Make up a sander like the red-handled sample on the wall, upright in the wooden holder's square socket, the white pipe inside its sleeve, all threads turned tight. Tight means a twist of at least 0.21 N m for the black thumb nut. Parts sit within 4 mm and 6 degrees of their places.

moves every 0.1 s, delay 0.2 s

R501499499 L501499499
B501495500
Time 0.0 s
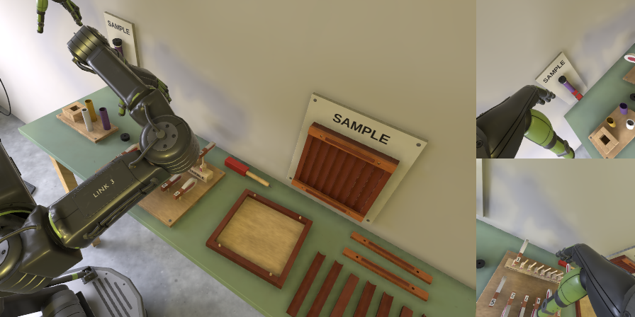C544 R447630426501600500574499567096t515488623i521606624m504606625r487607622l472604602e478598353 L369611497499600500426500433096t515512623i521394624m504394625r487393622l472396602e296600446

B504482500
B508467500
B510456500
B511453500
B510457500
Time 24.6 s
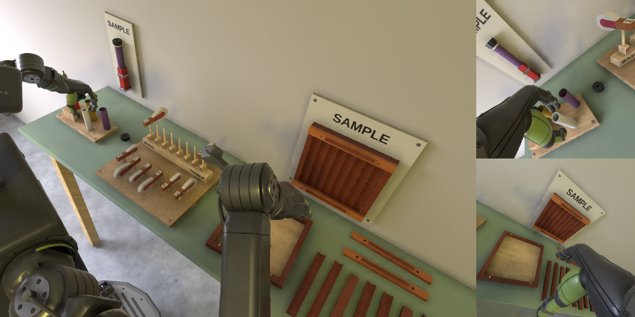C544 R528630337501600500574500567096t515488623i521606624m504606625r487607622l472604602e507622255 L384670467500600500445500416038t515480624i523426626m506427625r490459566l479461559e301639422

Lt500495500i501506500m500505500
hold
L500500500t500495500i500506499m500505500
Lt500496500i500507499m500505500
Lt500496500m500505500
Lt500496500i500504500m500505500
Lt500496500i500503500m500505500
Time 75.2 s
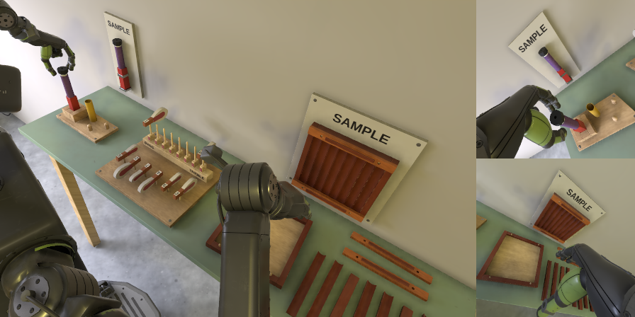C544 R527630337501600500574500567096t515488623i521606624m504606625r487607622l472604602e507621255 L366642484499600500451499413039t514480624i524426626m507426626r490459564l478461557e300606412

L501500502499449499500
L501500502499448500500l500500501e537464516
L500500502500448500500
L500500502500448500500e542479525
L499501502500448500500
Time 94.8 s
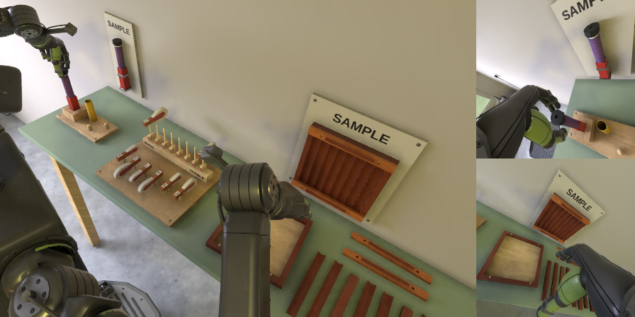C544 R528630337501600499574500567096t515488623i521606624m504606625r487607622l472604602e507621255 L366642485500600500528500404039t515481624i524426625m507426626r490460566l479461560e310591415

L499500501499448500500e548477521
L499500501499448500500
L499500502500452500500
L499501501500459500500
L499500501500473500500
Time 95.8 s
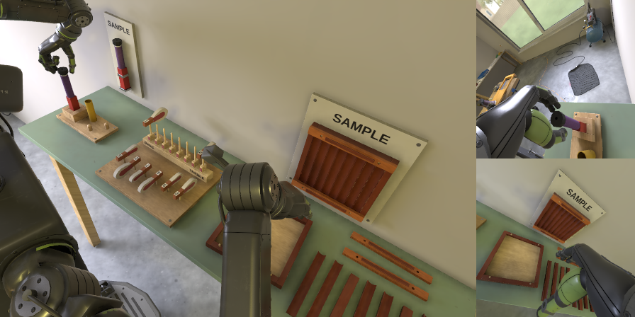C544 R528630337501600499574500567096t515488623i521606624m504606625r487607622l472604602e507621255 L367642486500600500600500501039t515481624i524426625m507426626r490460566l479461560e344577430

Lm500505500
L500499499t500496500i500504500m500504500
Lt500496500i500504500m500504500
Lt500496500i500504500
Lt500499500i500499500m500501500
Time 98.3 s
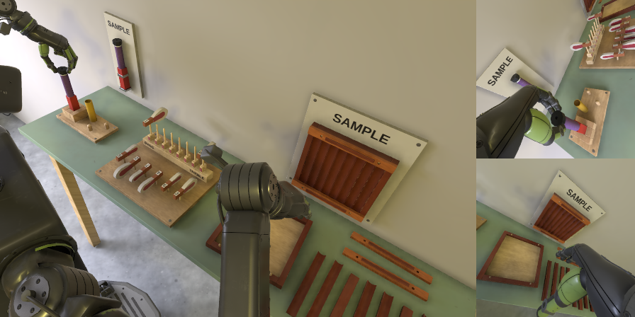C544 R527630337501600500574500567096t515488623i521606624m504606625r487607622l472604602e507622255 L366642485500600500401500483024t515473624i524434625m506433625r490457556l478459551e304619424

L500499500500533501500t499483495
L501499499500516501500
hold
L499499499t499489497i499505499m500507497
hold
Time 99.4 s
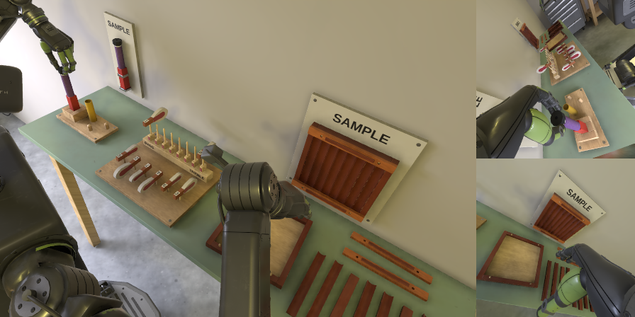C544 R528630337501600499574500567096t515488623i521606624m504606625r487607622l472604602e507622255 L366642485500600500409500540025t515473624i524433625m506433625r490457556l478459551e318631441

L500499499500474500500t500506500i500494500m500494500r500501502l500501501
L500498498500462500500i500495500r500502504l501501503
L501498498500454500500r500503505l501502506
L501499498500451500500r500501506e474475460
L502499498501451499500
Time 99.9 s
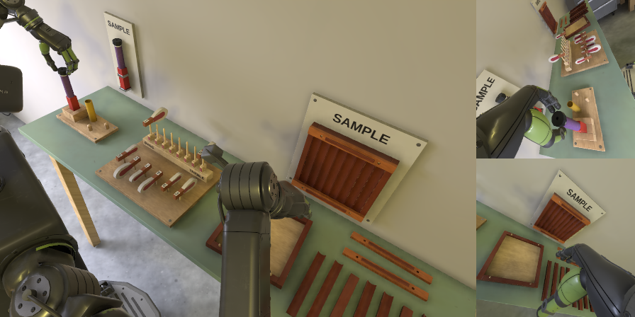C544 R528630337501600499574500567096t515488623i521606624m504606625r487607622l472604602e507622255 L366642485499600500400499505037t515479624i524427625m506427625r490458558l478459552e309623432

L502499499501452499500r500500504l500500502
L502500499500452500500r500500502
L502500500500453500500r500500502l500500502
L502499500500453499500r500500501
L502499500500452499500l501500501
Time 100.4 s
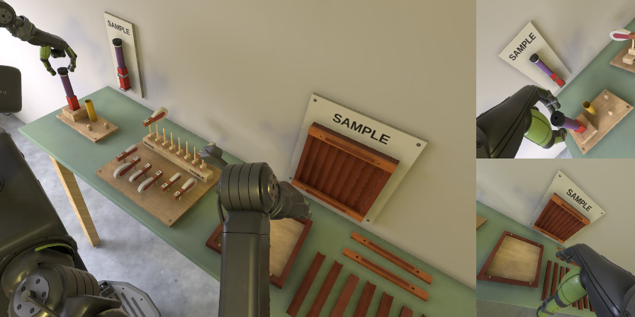C544 R527630337501600499574500567096t515488623i521606624m504606625r487607622l472604602e507622255 L366643485499600500435499424039t515480624i524426625m506426625r490460565l478461558e300608413

L501500500500451500500
L501501501500451500500
L500500502500453499500
L500500502500457499500e537472516
L500500501500467500500
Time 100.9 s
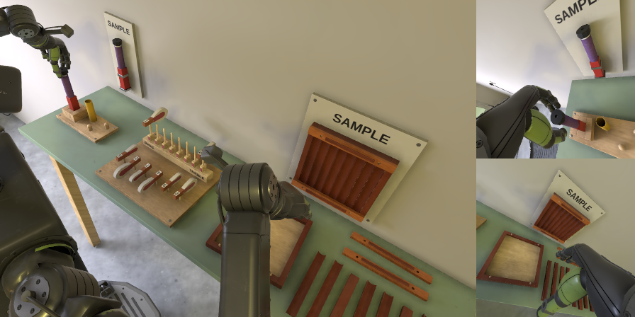C544 R528630337501600500574500567096t515488623i521606624m504606625r487607622l472604602e507622255 L366642485499600500518500402039t515480624i524426625m506426625r490460566l479461559e311588413

L500500500500482500500
hold
hold
L500499500
hold
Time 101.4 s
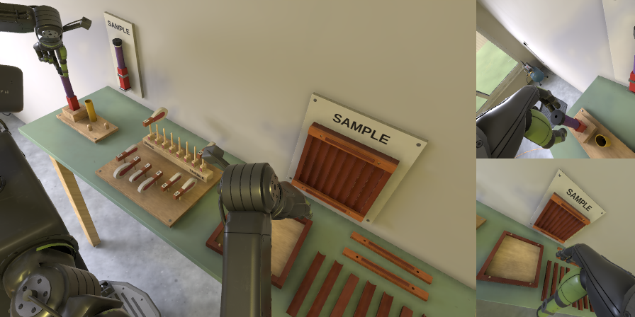C544 R528630337501600499574500567096t515488623i521606624m504606625r487607622l472604602e507621255 L367642485499600501562501421039t515480624i524426625m506426625r490460566l479461559e323579418

L500500501t500495500i500504500m500505500
L499500503
L498499503t500495500i500504500m500505500
Lt500496500i500504500m500505500
Lt500496500i500504500m500505500
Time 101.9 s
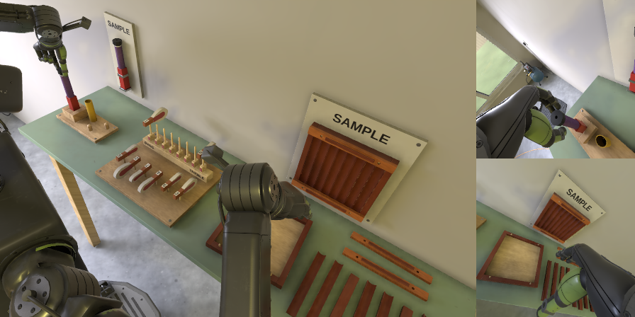C544 R528630337501600500574500567096t515488623i521606624m504606625r487607622l472604602e507621255 L367642486500600501562501421032t515477624i524429625m506430626r490460566l479461559e323580419

Lt500501500i500504500m500501500
Li500504500
Lt501489498i499503499m500506498
Lt502475493i499508497m499512495r500500497l500500498
Lt503473492i498509497m499512495
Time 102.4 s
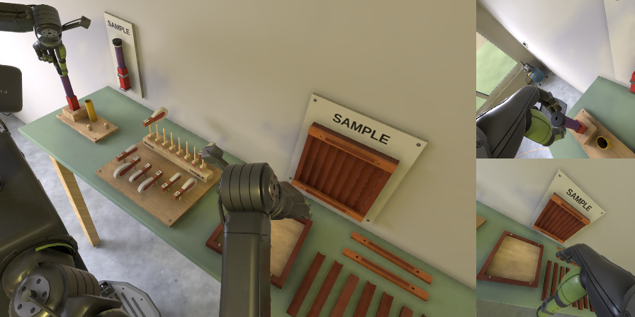C544 R528630337501600500574500567096t515488623i521606624m504606625r487607622l472604602e507621255 L366642486500600501562501421028t515477625i524434625m506433626r490460566l479461559e323580419

L500499500500502500500i498511497m499513495r500500497l501500497
L500499500500508500500t502477492r500500497
L500499500500517500500l501499498
L500499499500529500500r500500497l500500498
L501499498500534500500
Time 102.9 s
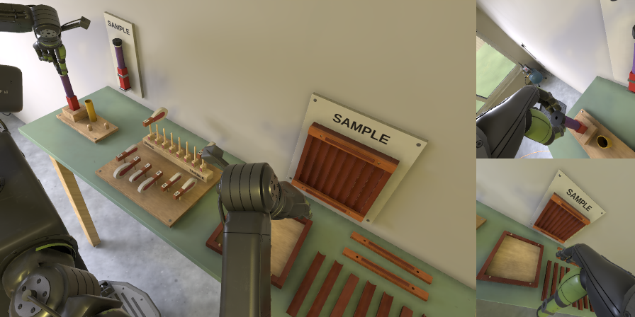C544 R528630337501600500574500567096t515488623i521606624m504606625r487607622l472604602e507621255 L366642486500600500557501418023t516472624i523434625m505434625r490460562l479461556e322581418

L501499499500530500500t499478493r500499497l500500498
L501499499500524500500
L501498500500521500500
L501498500500521500500t498477492r500499498l500499499
L500498499500521500500
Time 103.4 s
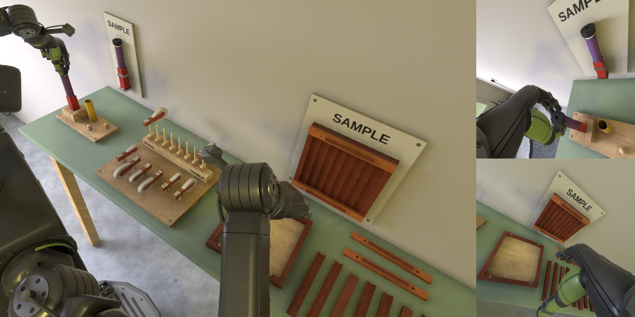C544 R527630337501600500574500567096t515488623i521606624m504606625r487607622l472604602e507621255 L366643486499600500509500400023t517472624i523434625m505435625r490459558l479460553e309591413

L500498499500521500500
L500498499501521500500t497477493r499499499l500499499
L500498500501520500500t497476492i499513496
L501498499500521500500t497473490i499514496m501514494
L501498499500521500500t498470488i498516495m501516493
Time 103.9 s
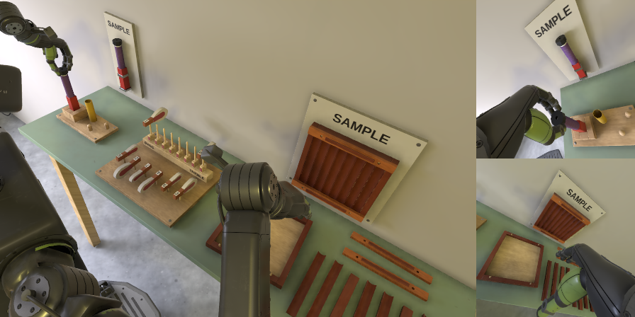C544 R528630337501600500574500567096t515488623i521606624m504606625r487607622l472604602e507621255 L366643485499600500471500404023t517472624i523434625m505435625r490458556l478459552e303599411

L500498500500521500500t499468487
L500498500500521500500
L501498499500521500500t498468487
L500498499500519500500
L501498499500514500500
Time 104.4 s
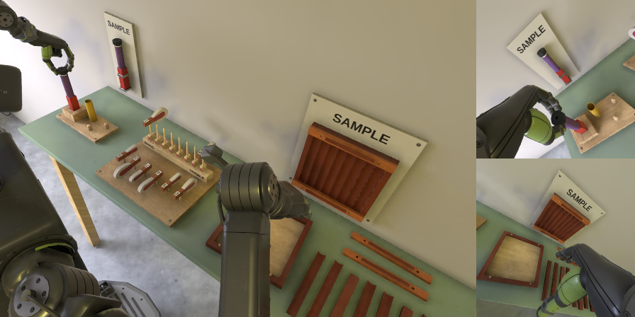C544 R528630337501600500574500567096t515488623i521606624m504606625r487607622l472604602e507621255 L366643485500600500436500423022t516472624i524434625m506435625r490457556l478459551e300608413

L501498499500509501500
L501498499500508501500
L501498499500508500500
L501498499500507500500
L501498499500507500500t495469487
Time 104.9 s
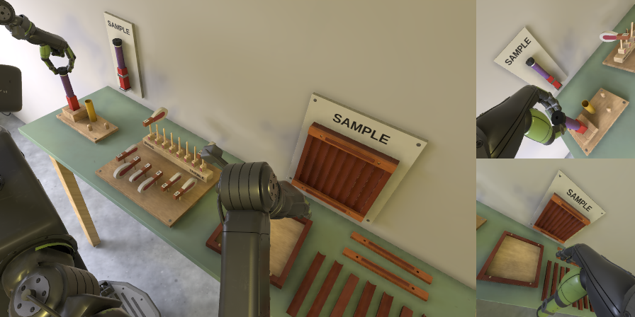C544 R528630337501600499574500567096t515488623i521606624m504606625r487607622l472604602e507621255 L365643485500600500420500440022t517472624i524434625m506435625r490457556l478459551e300613417

L501498499500508500500
L501499499500498500500
hold
hold
hold
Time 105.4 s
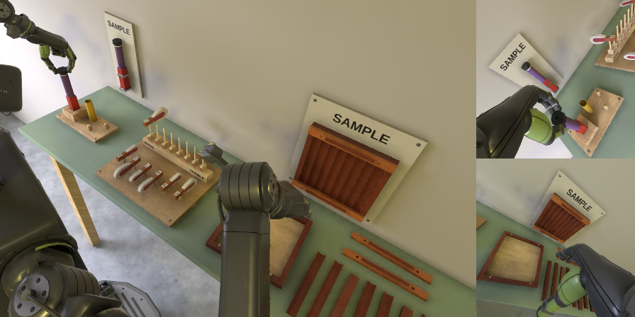C544 R528630337501600499574500567096t515488623i521606624m504606625r487607622l472604602e507621255 L366643486500600500416500446022t517472624i524434625m506435625r490457556l478459551e301614418

hold
L501499500500504500500
L501498499500508500500
L501498499500510500500
L501499499500510500500t495469487
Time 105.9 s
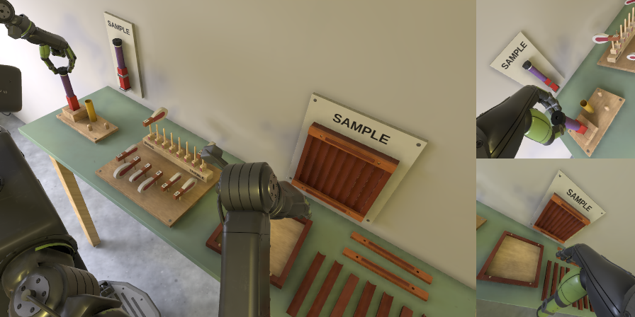C544 R528630337501600500574500567096t515488623i521606624m504606625r487607622l472604602e507621255 L366643485500600500415500447022t516472624i524434625m506435625r490457556l478459551e301614418

hold
hold
hold
Lt496484495i499508498m500508497
Lt501500500i500501500m500501500
Lt500502500i500498500m500498500
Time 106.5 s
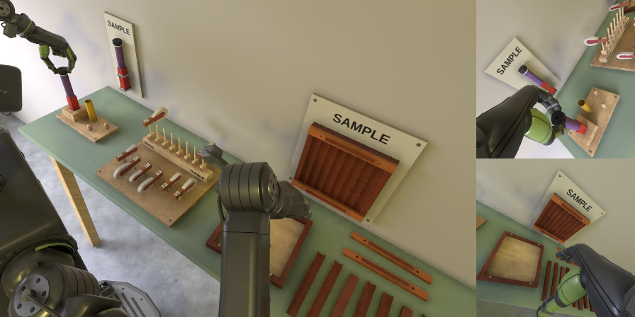C544 R528630337501600499574500567096t515488623i521606624m504606625r487607622l472604602e507621255 L365643485500600500410500456022t517472624i524434625m506435625r490457556l478459551e301616420

L501498500t499503500i500496500m500495500
L501491500t498509500i500490500m500489500r500501502l500501501
L500483499t497513500i500487500m500486500r501503503l500501504
L500475494t498509500i500492500m500491500r500502506l500501503
L499470487i500498500m500497500r500501504l501501505
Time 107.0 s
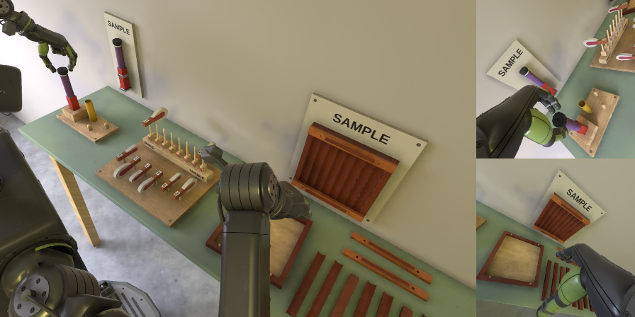C544 R528630337501600500574500567096t515488623i521606624m504606625r487607622l472604602e507621255 L366640485500600500410500456039t517480625i524426626m506426626r490458557l478459552e302616420

L498474475l501501504
L496482463r500500502l501501504
L495486458r500500502l500500502
L496488460r500500502
L498491469r500500502l500500501
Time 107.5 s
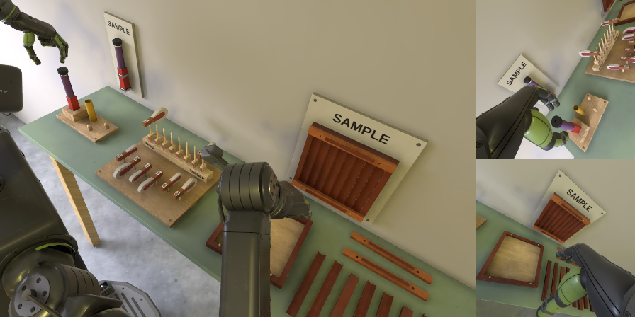C544 R528630337501600499574500567096t515488623i521606624m504606625r487607622l472604602e507621255 L364628473500600500410500456050t515486624i524421626m506420626r490460563l479461559e300614416

L499495480r500500502
L500497490
hold
hold
hold
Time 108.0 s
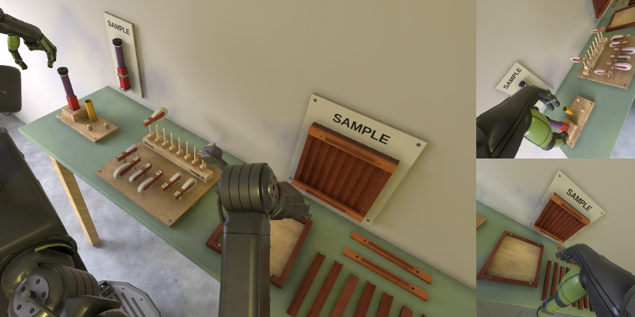C544 R528630337501600500574500567096t515488623i521606624m504606625r487607622l472604602e507621255 L363625460500600500410500456050t515486624i524421626m506421626r490460566l478461560e295613406

hold
hold
L501500501
hold
hold
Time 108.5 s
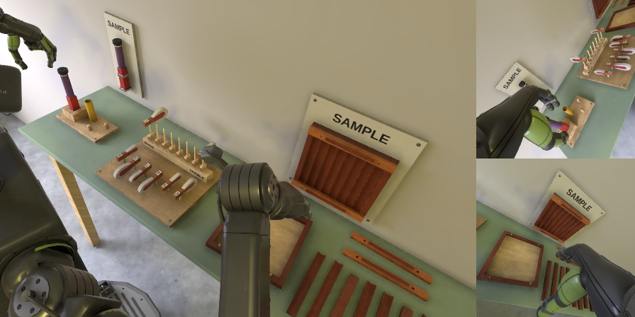C544 R528630337501600500574500567096t515488623i521606624m504606625r487607622l472604602e507621255 L363625460500600500410500456050t515486624i524421626m506421626r490460566l478461560e295613406

hold
hold
hold
hold
hold
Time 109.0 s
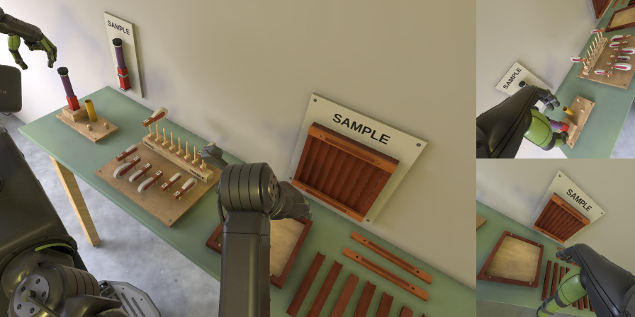C544 R528630337501600500574500567096t515488623i521606624m504606625r487607622l472604602e507621255 L363625460500600500410500456050t515486624i524421626m506421626r490460566l478461560e295613406

done
